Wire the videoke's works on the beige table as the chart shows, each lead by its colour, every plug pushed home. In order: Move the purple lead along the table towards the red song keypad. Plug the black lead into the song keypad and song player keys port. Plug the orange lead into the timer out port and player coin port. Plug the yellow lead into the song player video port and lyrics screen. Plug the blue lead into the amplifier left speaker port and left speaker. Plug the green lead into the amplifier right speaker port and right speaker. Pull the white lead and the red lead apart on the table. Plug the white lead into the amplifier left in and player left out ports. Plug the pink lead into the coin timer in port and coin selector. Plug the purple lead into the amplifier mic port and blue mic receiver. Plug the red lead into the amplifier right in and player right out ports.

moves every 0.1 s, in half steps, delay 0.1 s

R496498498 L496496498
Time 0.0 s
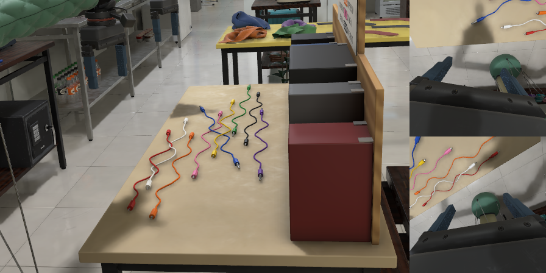C519 R440575582500600500458500409110e368535479 L463577740500600500458500409110e373550825

B501503503
B505510511
B510520521
R503498506 B515530530
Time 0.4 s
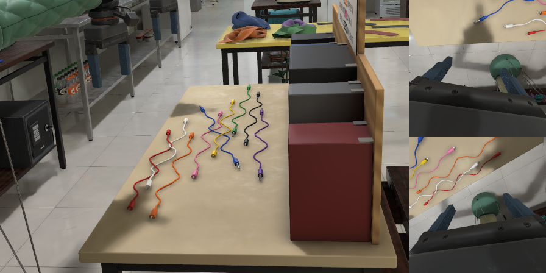C519 R442575586500600500460500408110e371535482 L463577745500600500460500408110e373550827

L503504506 B519539538
B522546545
B522548548
B522547548
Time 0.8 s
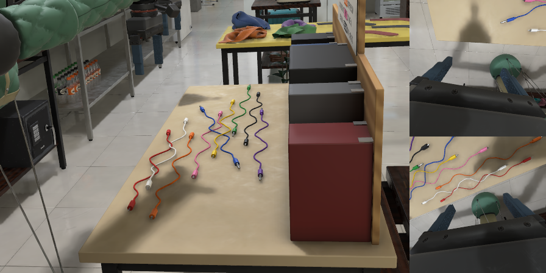C519 R466576621499600500472499404110e410535509 L466578781499600500472500404110e364551850

B521546547
B519540540
B515532532
B511523523
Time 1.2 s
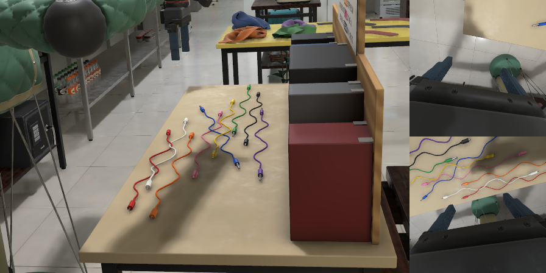C519 R480575650500600499483499402110e434535529 L463578809500600500483499402110e355551866

B506512513
hold
hold
hold
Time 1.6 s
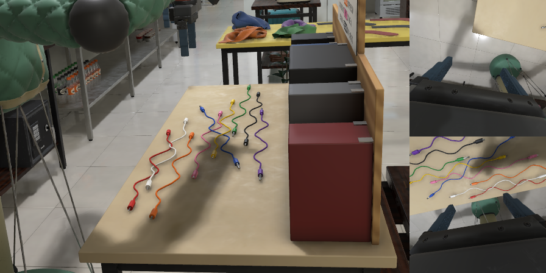C519 R484575659500600500486500401110e443535539 L461577817500600500486500401110e351550873

hold
hold
hold
hold
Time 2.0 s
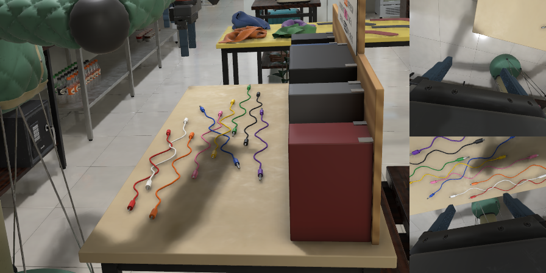C519 R484575659500600500486500401110e444535540 L462578818500600500486500401110e351550873

hold
hold
hold
R508510481500510496495 L515508488500490496495e522494501
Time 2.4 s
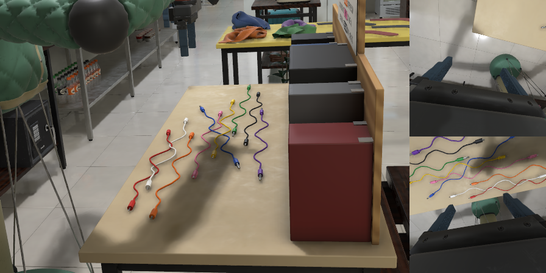C519 R484575658500600500486500401110e444535540 L461577817500600500486500401110e351550873

R519522465497522492487 L536522478500480491487e536492501
R526534446497530489500 L553530465501472489500e551482502
R532536440496534486484 L559532461500468487491e556478500
R532540435496536486500 L563534458501466485500e558468501
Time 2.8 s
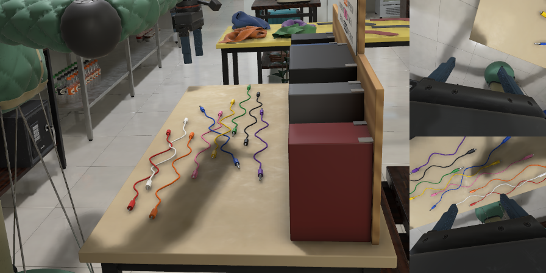C519 R489581649506600497467499406088e439537534 L471584811506600501504501400088e359548873

R532540435494538486491 L564536459502466483491
R532538435492538485500 L563536461504466484500
R533538438491536486491 L562536460504466484491
R535540435490536488500 L564538459504464484500
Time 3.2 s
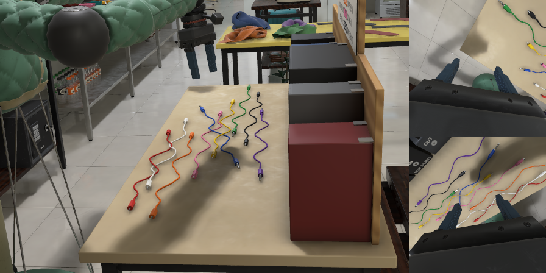C519 R495589638513599490446499416070e435540529 L483591804515599505525502403071e368542872

R534540436490536488491 L564536459506466485491
R534540436490538488500 L564536459506466485500
R532540435489538490492 L564536459507464486492e621396460
R533540434487538491500 L566536460509464487500e632394447
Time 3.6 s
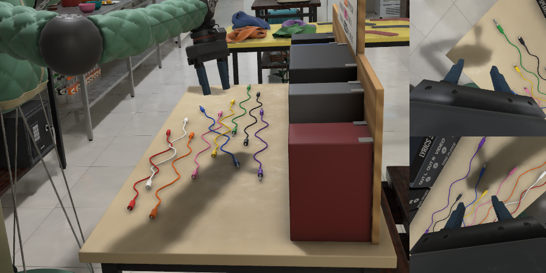C519 R503598625517596480426499433053e432543526 L497599796522597514548501412053e386527869

R533540434487536491491 L566532460509466487491
R534540436487536491500 L563538458508466489500
R534538436488536493492 L563538458508466489492e639418413
R531540437488538493500 L563536458510466489500
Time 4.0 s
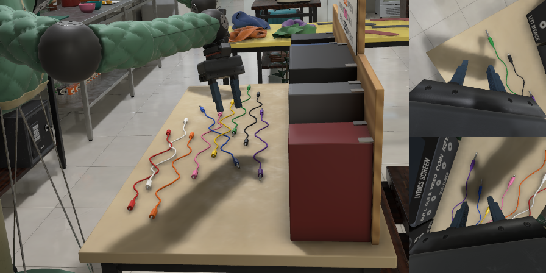C519 R510607612515593467411498455036e431545525 L511608788525593526569502427036e410509858

R532540435488538493494 L564532459510466489494
R532540435489538494500 L563536458509464491500
R534538436489538494495 L564536459507464490495
R533542434490538497500 L567538459508464493500
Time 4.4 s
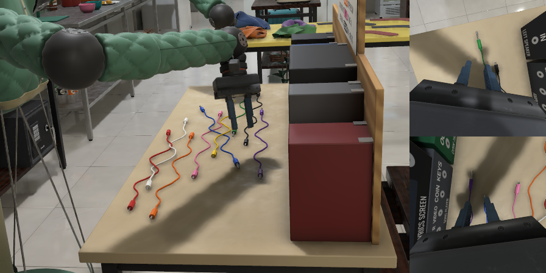C519 R518617597506589455401499484025e432550527 L526617779522589540586501450025e440499835

R532540435490536497500 L564536459507466495500e608510390
R527530449495530497500 L552528466505472496500e589498396
R518522462496522498500 L536518474504480497500e570488406
R509512475498514499500 L519508485504488497500e549490429
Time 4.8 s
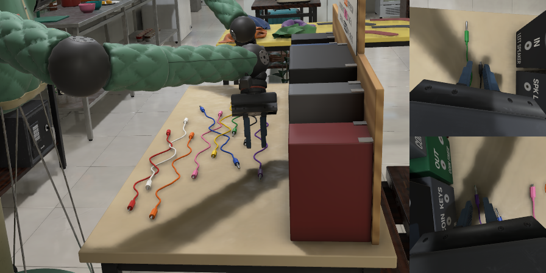C519 R524624587497587451400500505025e433553529 L537624772516587547595501467025e454499820

R502504488498506499500 L509500491501494498500e531498455
R500498496498502499500 L501498498
hold
L497498501500500500500
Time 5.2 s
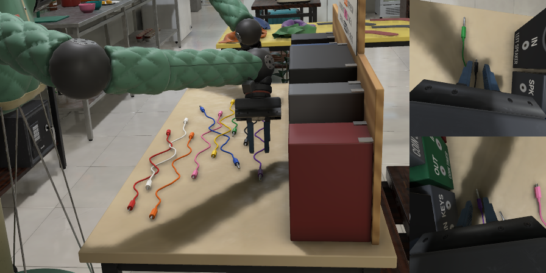C519 R525625585495586450400500510025e433554530 L539625771514587548596500471025e459496812

hold
hold
hold
R496496498 L496494498
R496494500 L496492500
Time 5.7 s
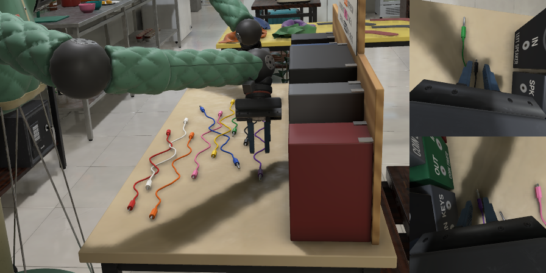C519 R525625585495586450400500509025e433554530 L539625771514587548596500471025e459496812

hold
R496496498
L496496498
hold
R498502499
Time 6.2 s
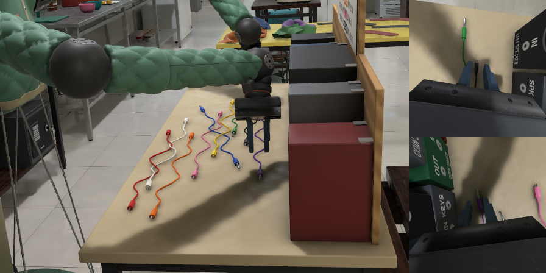C519 R525625585495586450400500509025e433554529 L539624771514587548596500471025e459495812

R498518499
R498536499
R496554498
R498558499
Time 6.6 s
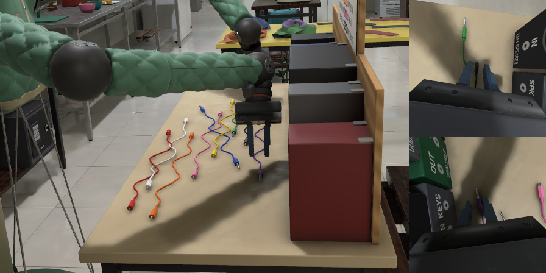C519 R525629585495586450400500509025e433556530 L539624771514587548596500471025e459495812

R496544498
R498524499
hold
hold
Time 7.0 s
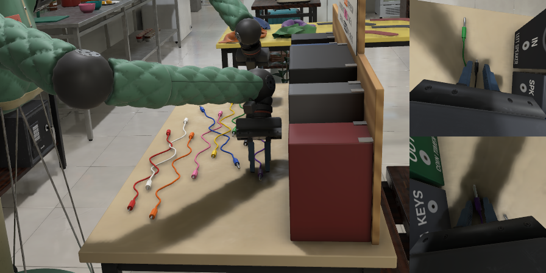C519 R525638584495586450400500510025e434560531 L539625771514587548596500471025e459495812

R496498498501500498475
R498498499
hold
hold
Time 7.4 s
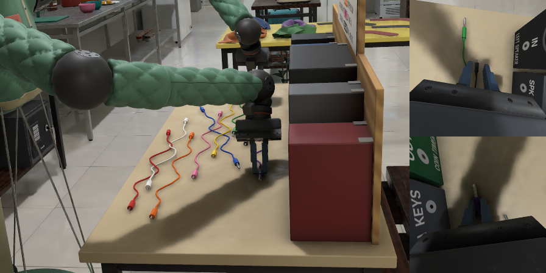C519 R525639584496586450400501510011e433560531 L539624771514587548596500471025e459495812

hold
hold
R493486478
R490476454
R487474425
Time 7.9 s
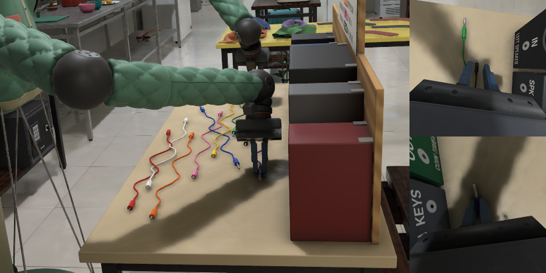C519 R524638583496586450400500509011e433560531 L539625771514587548596500471025e459495812

R486482407502502501500
R484490394
R484496394500502500500
R484498394
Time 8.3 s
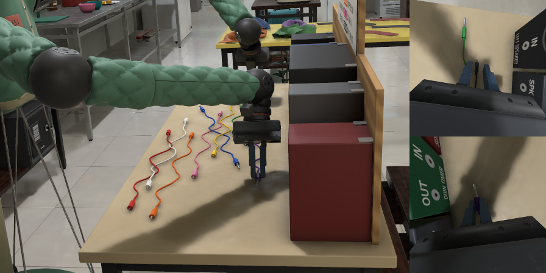C519 R522635563495587451401500510011e422556518 L539624771514587548596500471025e459496812

R484496394498502499500
R483496391500502500500
R483496391500502500500
R483498391500502500500
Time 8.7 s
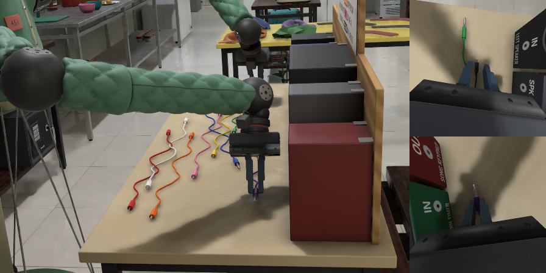C519 R518635542494587451401500512011e412553510 L539624771514587548596500471025e459496812

R484498394
R484498394
R483496399498502499500
R484500406
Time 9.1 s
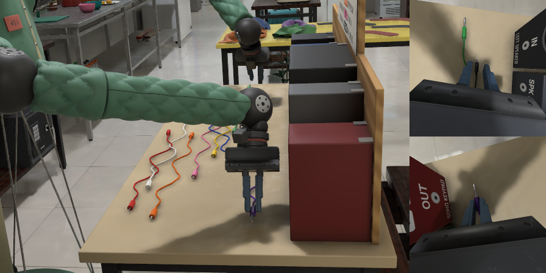C519 R515635519494587451401500512011e402552503 L539624770514587548596500471025e459496812

R487506421
R491512441500500500500
R492514460e511504506
R495510479
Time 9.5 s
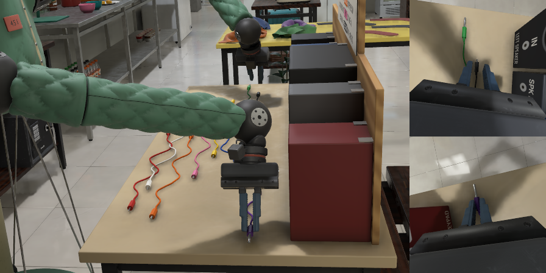C519 R513637504493587451401500513011e398551501 L539624770514586548596500471025e459496812

R497502492
R498498499
hold
R497496501
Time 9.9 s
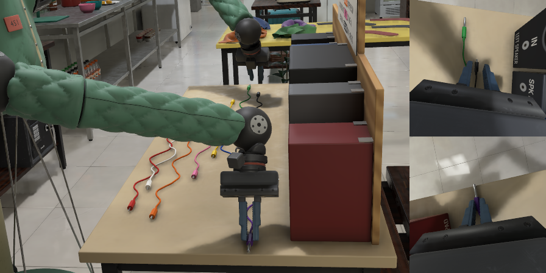C519 R513639502493587450401500513011e398551501 L539624770514587548596500471025e459496812

hold
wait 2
R498496504
R500494504
hold
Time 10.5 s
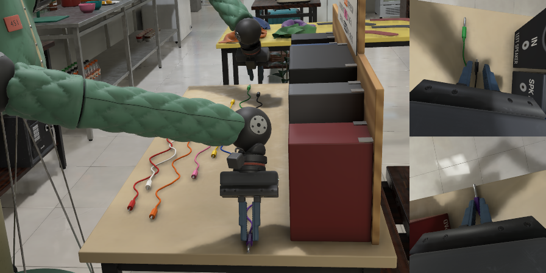C519 R513639502493587450401500513011e398551501 L539624770514587548596500471025e459496812

hold
hold
R496496503500500500512
hold
R499496502
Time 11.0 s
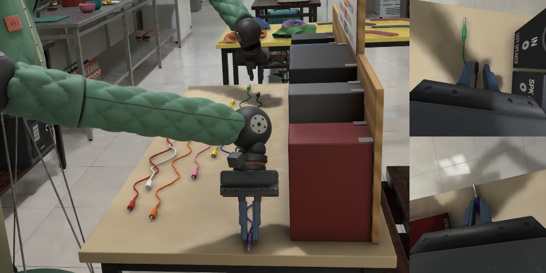C519 R513639502493587450401500513014e398551501 L539624770514587548596500471025e459496812

hold
R499494502
R498476504
R498454512
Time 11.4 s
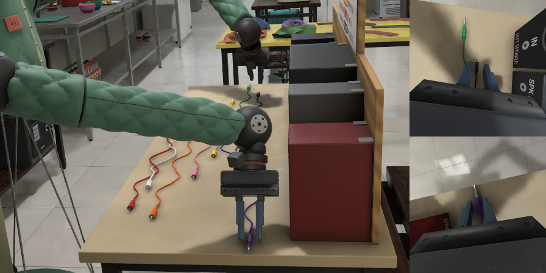C519 R513638502493587450401500513023e398551501 L539624770514587548596500471025e459496812

R497442539
R498442569
R499448592500502500500
R498458603
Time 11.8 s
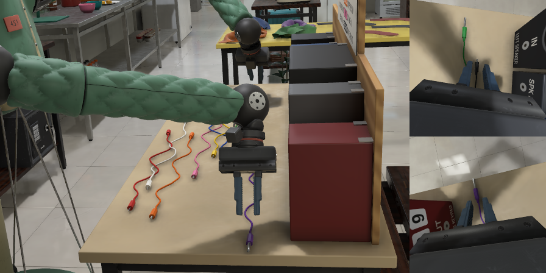C519 R513628512494587450401500513023e398548501 L539624770514586548596500471025e459496812

R498466610
R499470608
R501472609
R501478609
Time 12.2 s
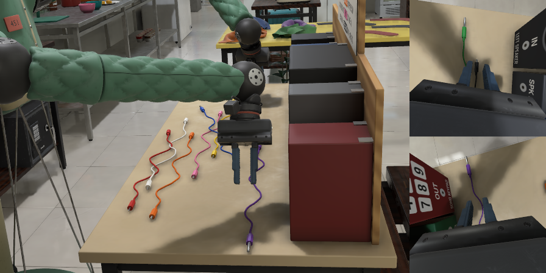C519 R513621537493587451401500514023e406547505 L539624770514587548596500471025e459496812

R502484612
R505490616
R505494614
R506498612e567512558
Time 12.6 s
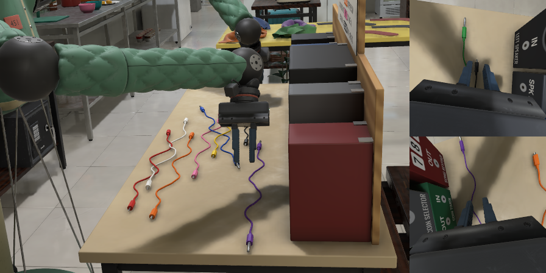C519 R514619557493587450401500514023e414549511 L539624771514587548596500471025e459496812

R504498613e568506561
R505498616e574484566
R505498616e579470573
R505494614e579460578
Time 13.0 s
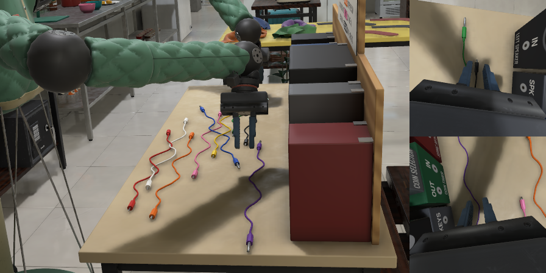C519 R516619580493586450401500514023e426548521 L539624771514587548596500471025e459496812

R505496614e575456580
R505498614e572470586
R504500613e570478591
R502504612e564486593
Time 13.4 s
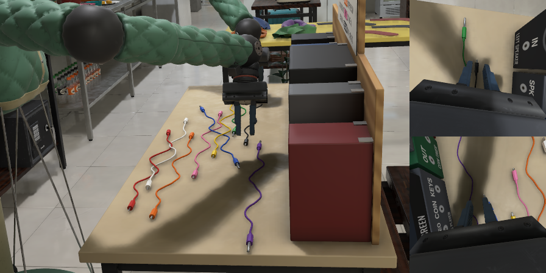C519 R518619607493586450401500514023e444537540 L539624771514587548596500471025e459495812

R505508607e558502592
R504514608500502500500e554518594
R501518609
R501514600
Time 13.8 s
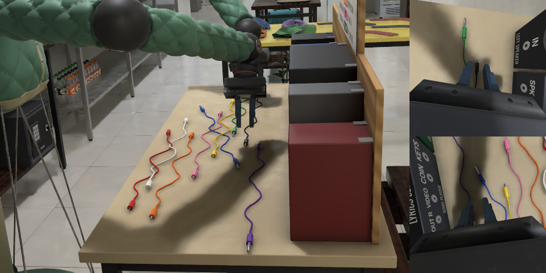C519 R519622627492586450401500515023e452537552 L539625771514587548596500471025e459495812

R501512580e534508577
R499510554e526486561
R500502530e518482543
R499502515
